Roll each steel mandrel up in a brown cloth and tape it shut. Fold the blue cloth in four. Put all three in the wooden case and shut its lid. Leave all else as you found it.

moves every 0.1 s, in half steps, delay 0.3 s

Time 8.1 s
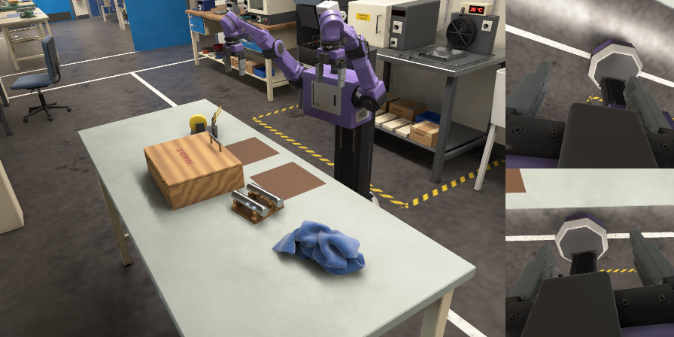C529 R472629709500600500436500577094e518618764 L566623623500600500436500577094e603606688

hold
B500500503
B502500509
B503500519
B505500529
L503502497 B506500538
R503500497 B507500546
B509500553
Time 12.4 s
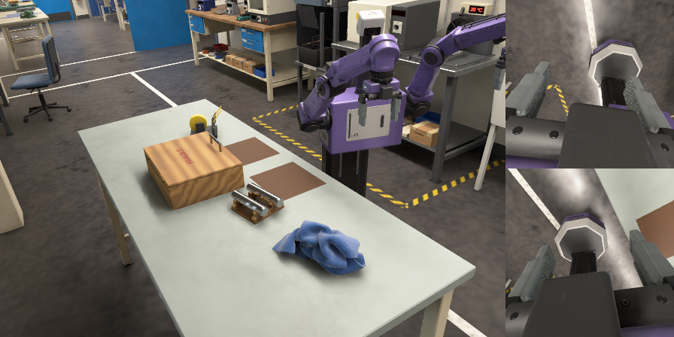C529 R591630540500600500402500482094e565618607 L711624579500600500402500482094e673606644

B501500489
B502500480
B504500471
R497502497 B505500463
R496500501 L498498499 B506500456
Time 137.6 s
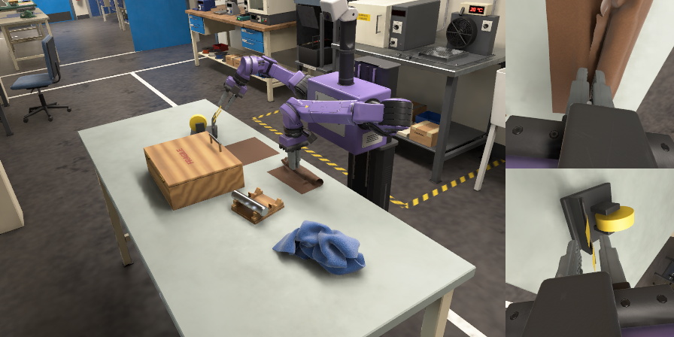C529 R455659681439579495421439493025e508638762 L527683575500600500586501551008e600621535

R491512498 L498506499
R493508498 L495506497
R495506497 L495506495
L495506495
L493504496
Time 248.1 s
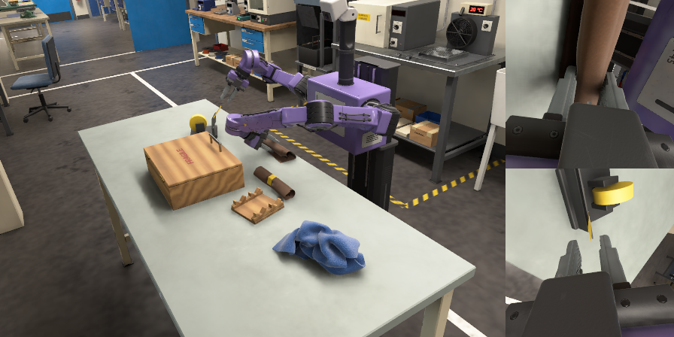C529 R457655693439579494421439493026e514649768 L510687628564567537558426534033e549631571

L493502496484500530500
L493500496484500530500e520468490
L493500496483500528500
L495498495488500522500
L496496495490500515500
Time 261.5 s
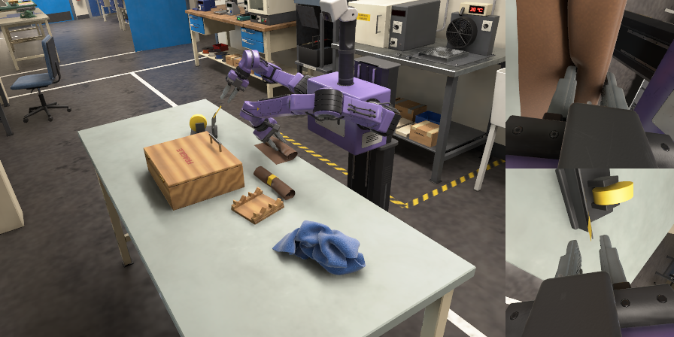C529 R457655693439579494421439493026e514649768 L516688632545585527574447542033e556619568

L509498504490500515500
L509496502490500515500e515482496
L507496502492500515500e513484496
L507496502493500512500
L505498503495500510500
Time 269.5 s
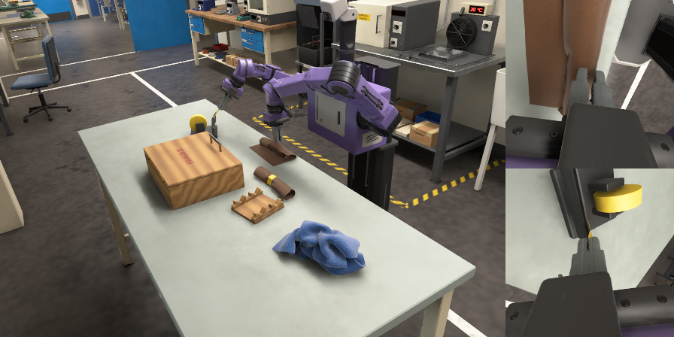C529 R451664692440579494421439492002e514651768 L516682632502600501586498550009e569601572

L502518501
L500516500
L499512498
L498508499
L497502497
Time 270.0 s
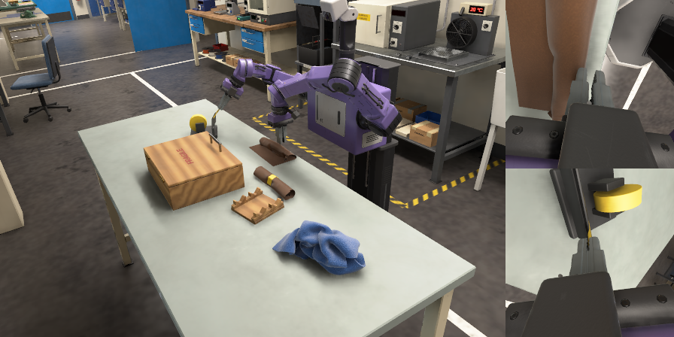C529 R451664692440579494421439492002e514651768 L518685633501600500586499550009e569601573

L495500497
L495498495
L495498495e496506495
L495496495e496506495
L493496496
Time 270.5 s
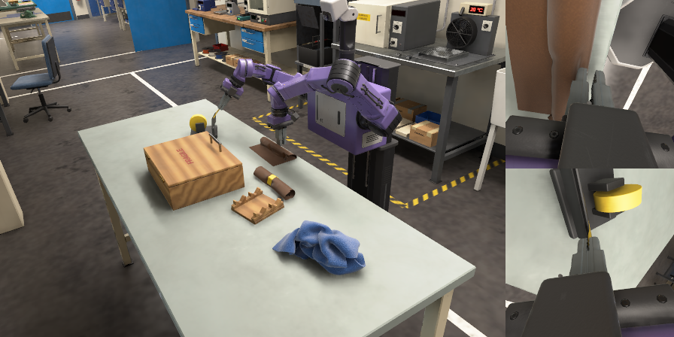C529 R451664692440579494421439492002e514651768 L518686633501600500586499550009e568601573

L493498496
L493498496
L495498495
L493498496
L493498496
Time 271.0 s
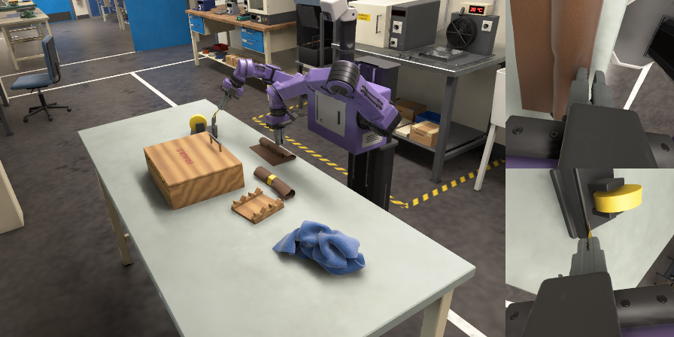C529 R451664692440579494421439492002e514651768 L516686632501600500586499550008e568602572

L493498496
L495500495
L495500495
L493500496
L493500496
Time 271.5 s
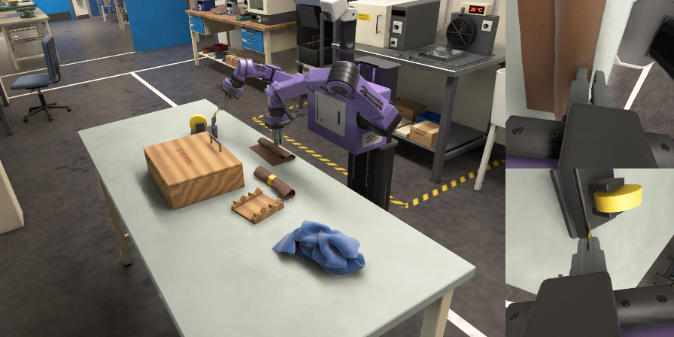C529 R451664692440579494421439492002e514651768 L515685631501600500586499550009e567602572

L493500496
L493500496
L492500494
L492500494
L492502494
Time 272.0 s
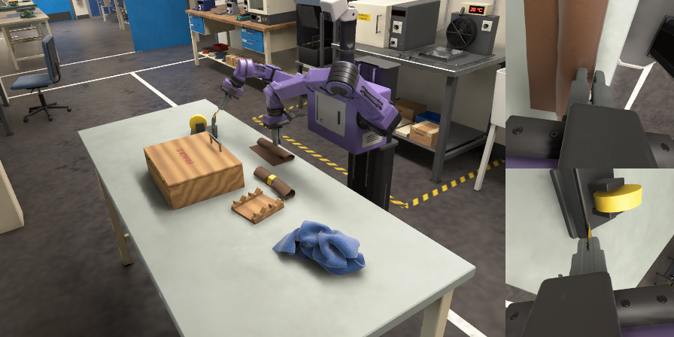C529 R451664692439579494421439492002e514651768 L513685630501600500586499550008e567602572

L493502496
L493502496
L493502496
L493502496
L493504496
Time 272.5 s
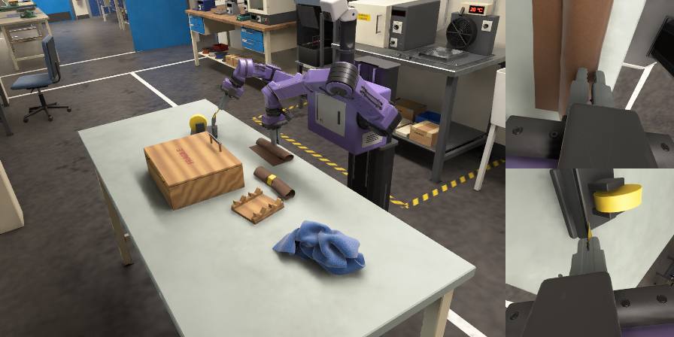C529 R451664692439579494421439492002e514651768 L512684629501600500586500550009e567603572

L493504496
L493504496
L492504494
L492504494
L490504495
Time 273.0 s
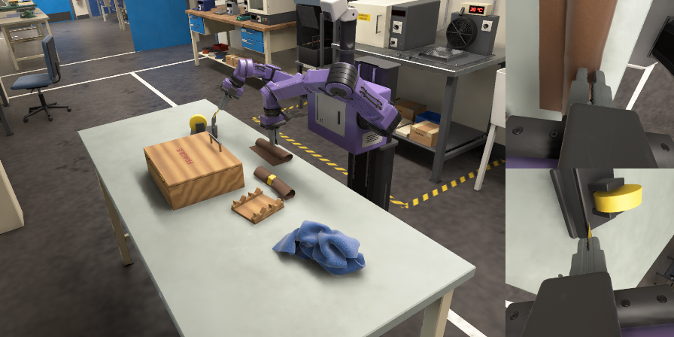C529 R451664692439579494421439492002e514651768 L510684628500600500586500550009e566603572

L490504495
L490504495
L492504494
L492504494
L492504494
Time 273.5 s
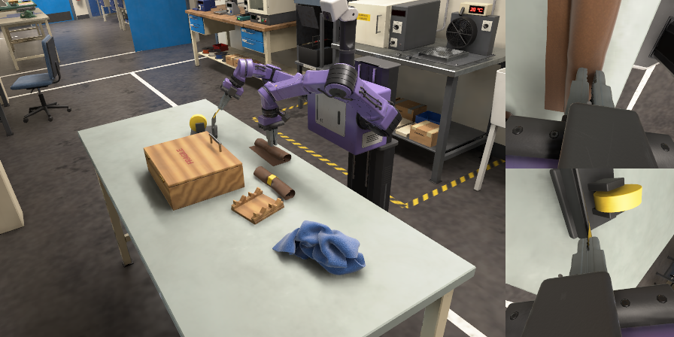C529 R451664692439579494421439492002e514651768 L508684627500600500586500550009e566604572

L490504495
L490504495
L490504495
L490504495
L490504495
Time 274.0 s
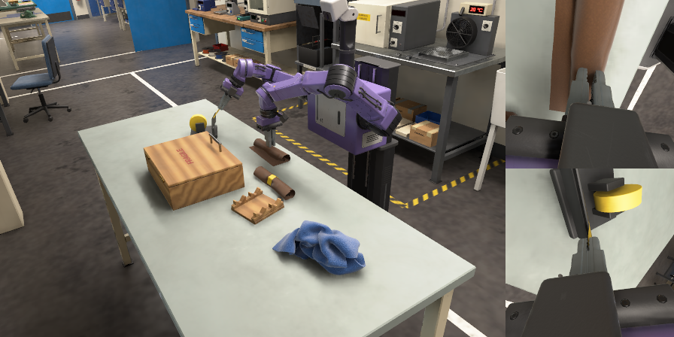C529 R451664692439579494421439492002e514651768 L506684626501600500586500550009e565605572

L490504495
L490504495
L492504494e495510495
L492502494
L490502495
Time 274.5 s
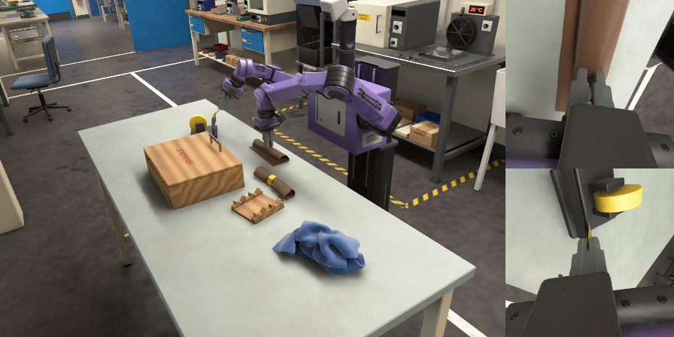C529 R451664692439579494421439492002e514651768 L504684625501600500586499550009e564605572

L490504493
L490504495
L490504495
L490504495
L490504495
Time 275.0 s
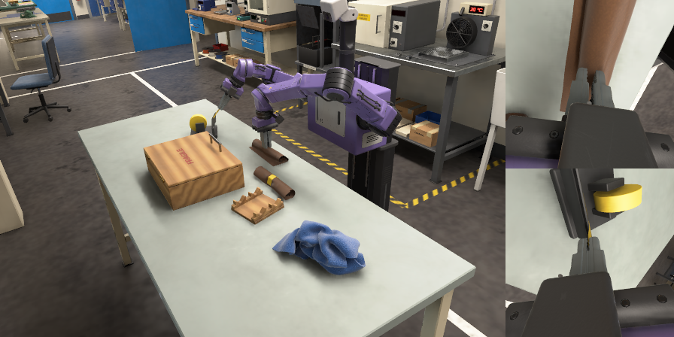C529 R451664692440579494421439492002e514651768 L502684624501600500586499550009e563607571

L492504494
L495504495
hold
hold
L500504500
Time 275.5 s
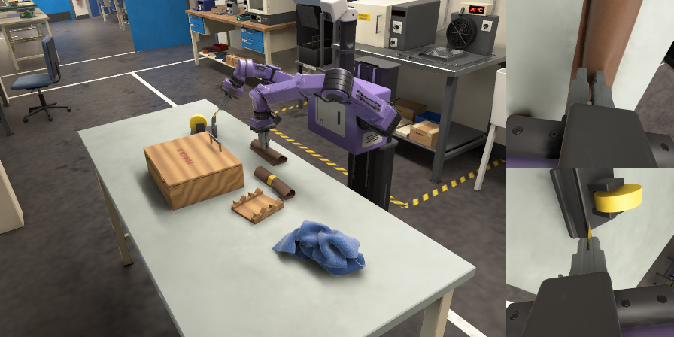C529 R451664692439579494421439492002e514651768 L500684622501600500586499551009e563607571

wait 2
L501496502
L505488503499500502500
L517484510
L532486516
L537494519
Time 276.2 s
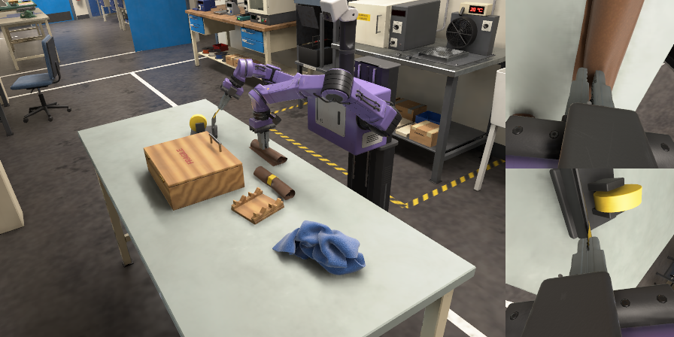C529 R451664692440579494421439492002e514651768 L500684622501600500586499551009e563607572

L534500517
L527506513
L522510510e501500496
L515514508
L509518504
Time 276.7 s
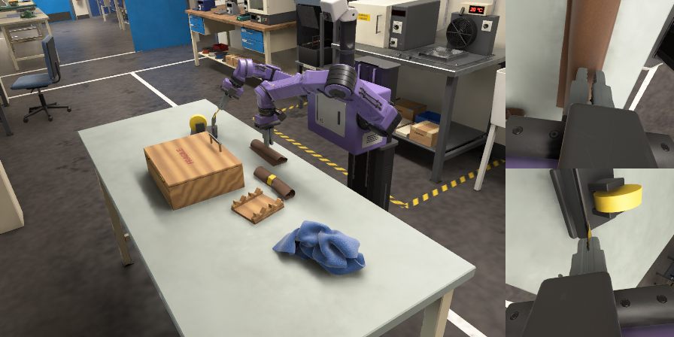C529 R451664692440579494421439492002e514651768 L506682625499600499586501550009e566604572

L505518503
L504516501
L501512502
L500508500
L497504497
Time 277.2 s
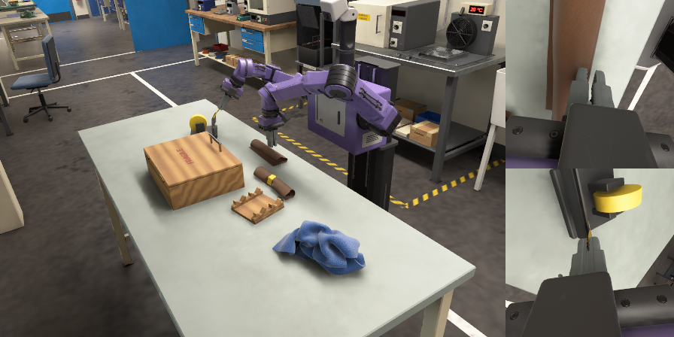C529 R451664692440579494421439492002e514651768 L508686627500600499586501550009e566604571

L495500495
L495498495
L495498497
L495498497
L495498495
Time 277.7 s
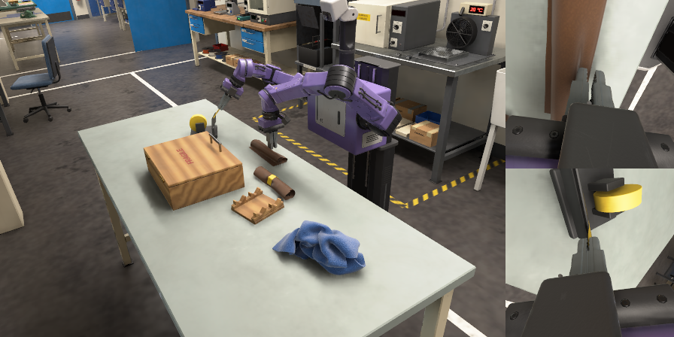C529 R451664692440579494421439492002e514651768 L508687626500600500586501551009e565605571

L495498495
L493498496
L493498496
L493498496
L493500496
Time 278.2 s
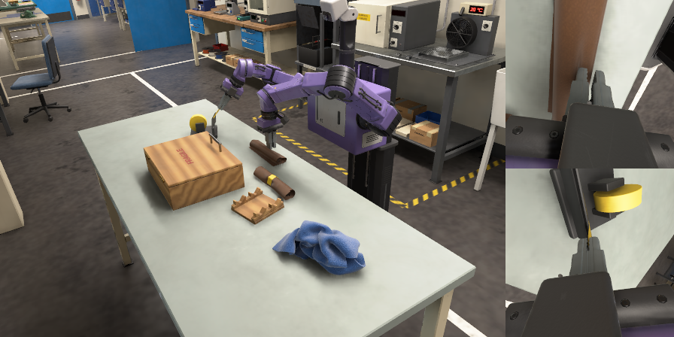C529 R451664692440579494421439492002e514651768 L507686626500600500586501550008e565605571

L493500496
L495500495
L495500495
L493502496
L492502494
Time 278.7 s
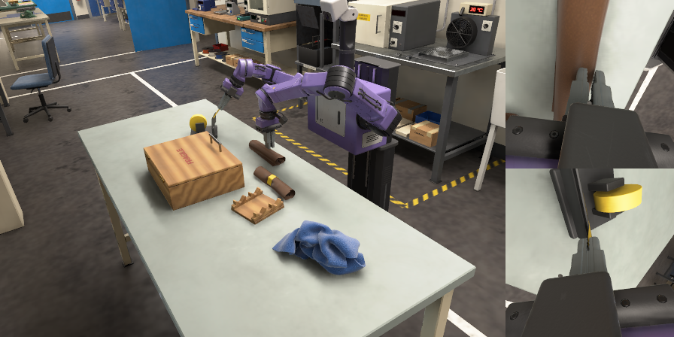C529 R451664692439579494421439492002e514651768 L505685625500600500586501551008e565605571

L492502494
L492502494
L492502494
L492504494
L493504496
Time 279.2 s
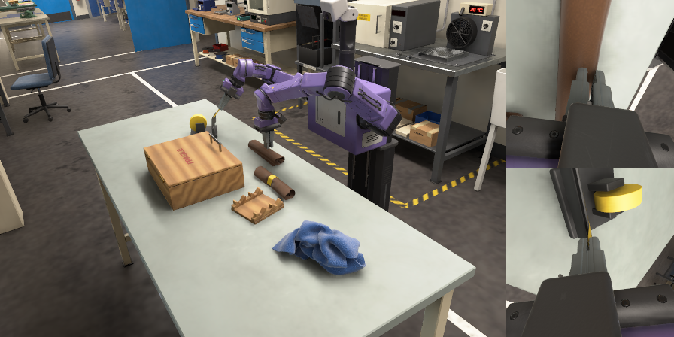C529 R451664692439579494421439492002e514651768 L504685624500600500586501551008e564606571

L493504496
L493504496
L493506496
L493506496
L495506495
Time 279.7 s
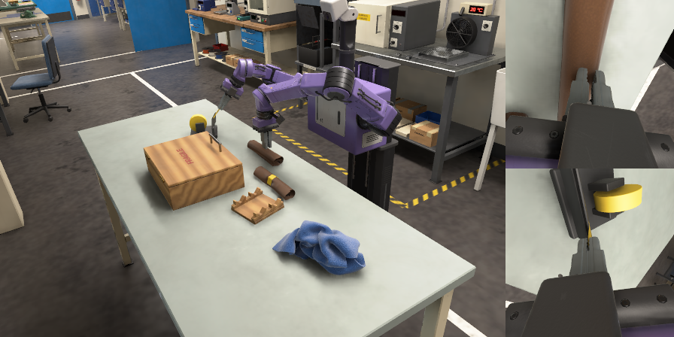C529 R451664692439579494421439492002e514651768 L502685623499600500586501551008e564606571

L495506495
L492506494
L492506494
L492506494
L492506494
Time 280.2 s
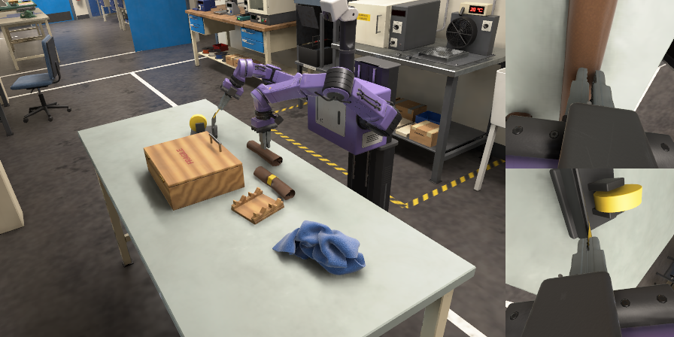C529 R451664692439579494421439492002e514651768 L501684622499600500586501551008e563606571

L492506494
L492506494
L492506494
L492506494
L490506495
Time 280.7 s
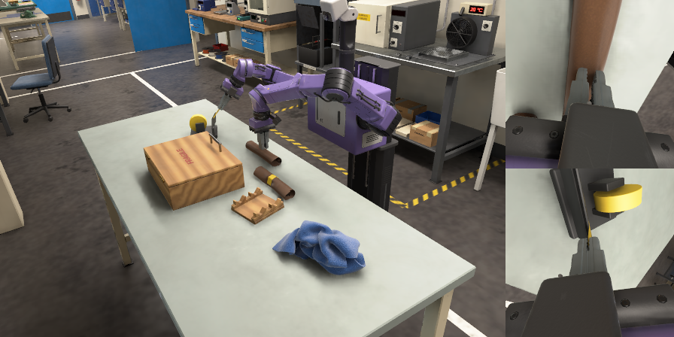C529 R451664692440579494421439492002e514651768 L499684621499600500586501551009e563607571

L490508495
L492506494
L492506494
L492506494
L492506494e493512496
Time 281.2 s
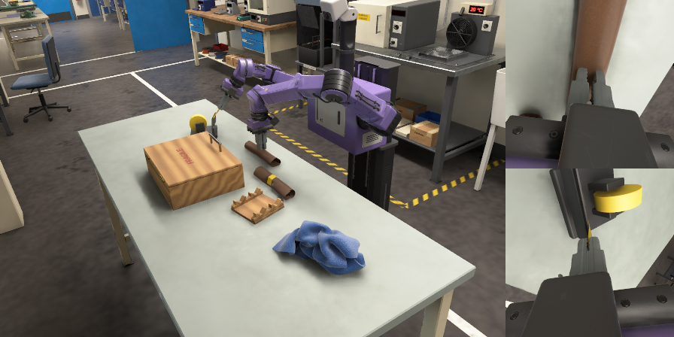C529 R451664692439579494421439492002e514651768 L497684620499600499586501551009e562608572

L492506494
L492506494
L490506493
L490506493
L492506494
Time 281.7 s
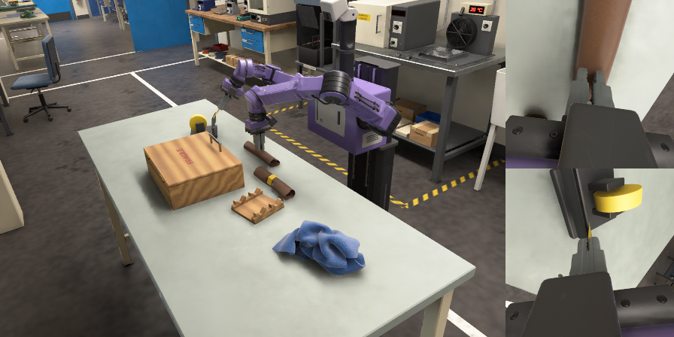C529 R451664692440579494421439492002e514651768 L495684619499600500586501551009e561609571

L492506494
L492506494
L490506493
L490506493
L492508494
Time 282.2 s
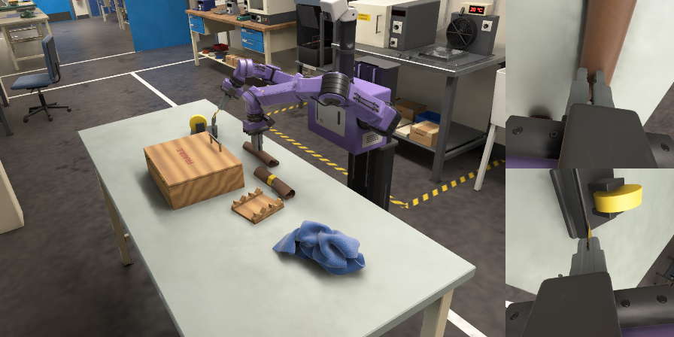C529 R451664692439579494421439492002e514651768 L493684618499600500586501551009e560610571

L492508494
hold
L497508497
hold
hold
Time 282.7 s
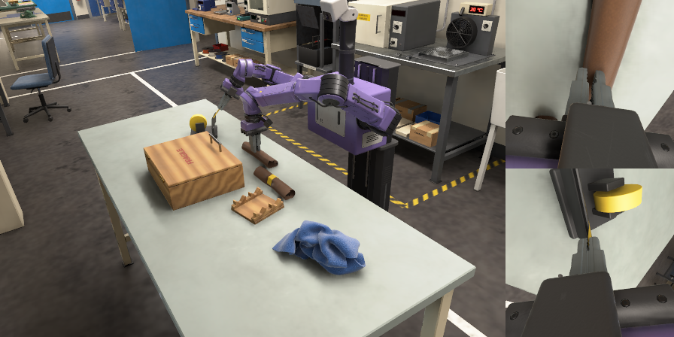C529 R451664692439579494421439492002e514651768 L491684616500600500586501551009e559611572

hold
L504500499
L508492500499500498500
L522488498
L536486496
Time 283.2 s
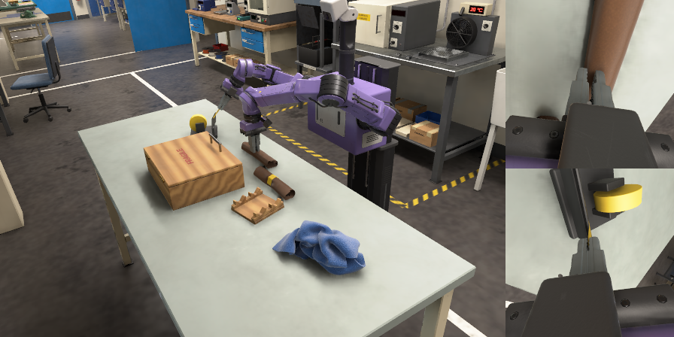C529 R451664692440579494421439492002e514651768 L490684616500600500586500551009e559611572

L544490494
L542496494
L536504494
L526508497
L516512499
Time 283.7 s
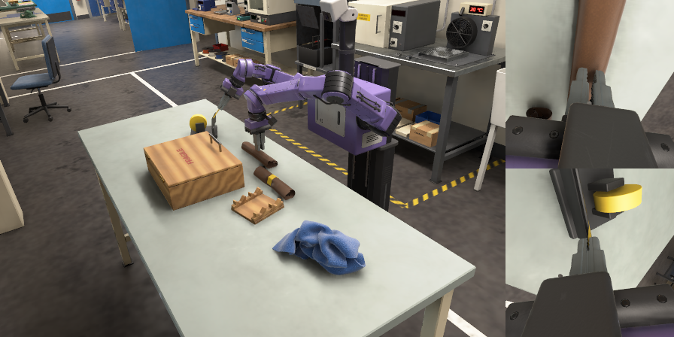C529 R451664692440579494421439492002e514651768 L497682615500600500586500551009e564608569

L510514499e499508490
L504514501
L502514499
L500512500
L499508498
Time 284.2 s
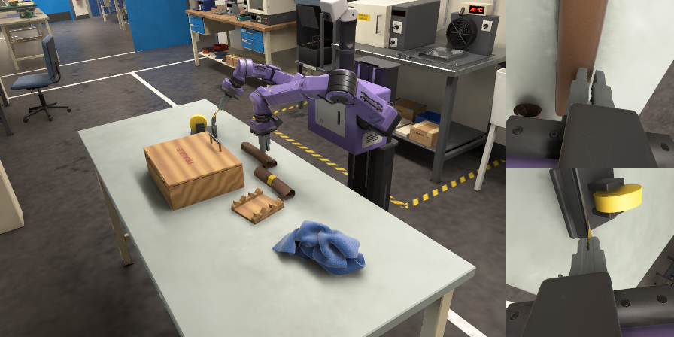C529 R451664692440579494421439492002e514651768 L501685615500600499586500551009e565608567

hold
L497504497
L495504495
L495504495
L495504495
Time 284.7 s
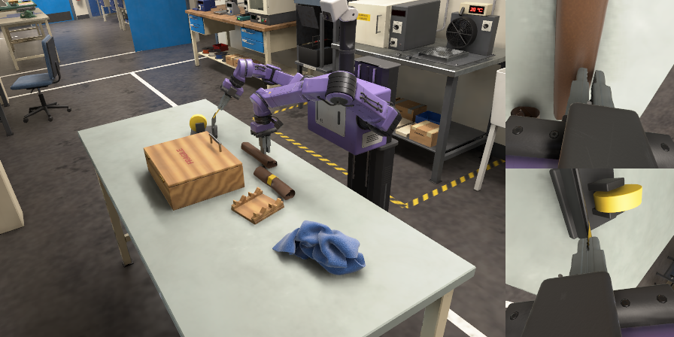C529 R451665692440579494421439492002e514651768 L501686615500600500586500551008e565608566

L495504495
L493502496
L493502496
L492502494
L492502494
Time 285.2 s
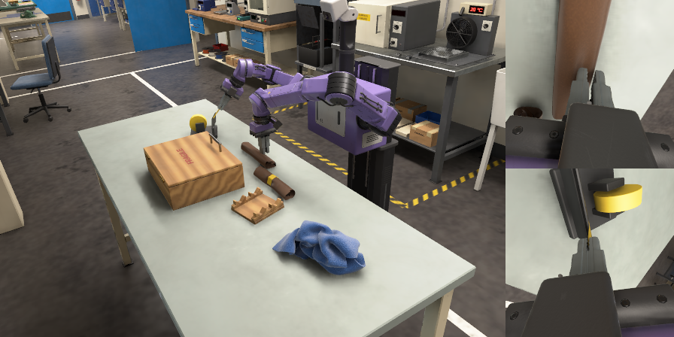C529 R451665692439579494421439492002e514651768 L500686614500600500586500550008e565609566

L490504493
L490504493
L490504493
L489506491
L489506491
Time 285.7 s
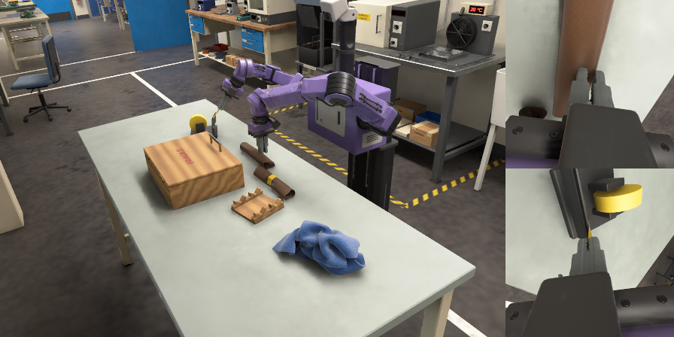C529 R451665692439579494421439492002e514651768 L498685613500600500586500551008e564609567

L487508491
L487508489501500498500
L487510489503500495500
L484510488504500493500
L486510487504500491500
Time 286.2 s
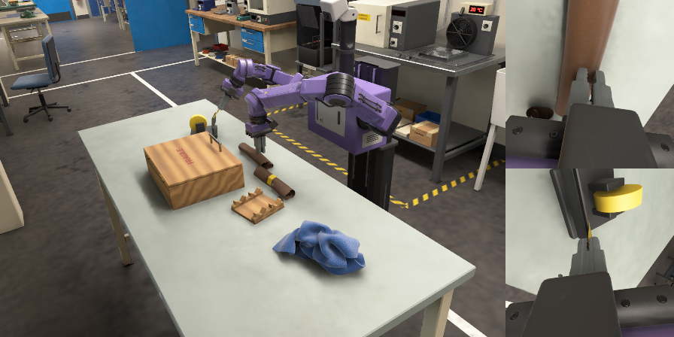C529 R451665692439579494421439492002e514651768 L495684612500600500586500550008e563610567

L486512487505500488500
L486512487505500488500
L486512487505500488500
L487512489505500488500
L487514489505500488500
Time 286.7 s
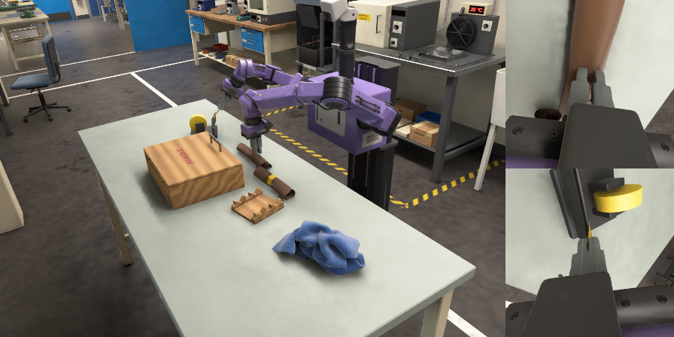C529 R451665692439579494421439492002e514651768 L492684610505600503586494550009e560613567

L487514489505500490500
L487514489505500490500
L489514491505500490500
L489514491504500491500
L491514490504500491500
